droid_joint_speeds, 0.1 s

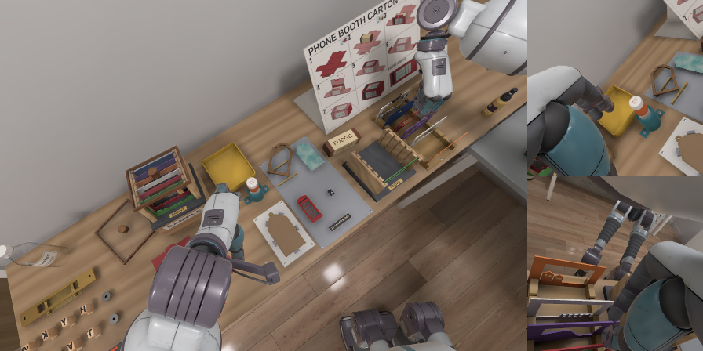R joints 134 23 -96 69 130 -115 -123, 759 -94 137, -5 0 -100, -100 8 5, 0, tips 22 43 153, 24 73 155, 8 54 93. L joints 21 71 58 135 84 -101 29, 470 475 240, 0 0 -100, -100 0 0, 119, tips 21 14 152, 30 -130 154, 6 -130 154. Torso joints 281. Base. Camera 346 375 790, 39 4 -92, -13 -99 -10

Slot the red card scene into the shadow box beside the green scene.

[0.58, -0.46, -1.38, -0.43, 0.64, 0.00, -1.31, 1.00, 0.000, 0.000, 0.000, 0.000, 0.000, 0.000, 0.000, 0.000, 0.000, -0.05, 0.04, 0.03, -0.02, 0.02, 0.03, 0.00, 0.00, 0.000, 0.000, 0.000, 0.000, 0.000, 0.000, 0.000, 0.000, 0.000, -0.010, 0.000, 0.000, 0.00]
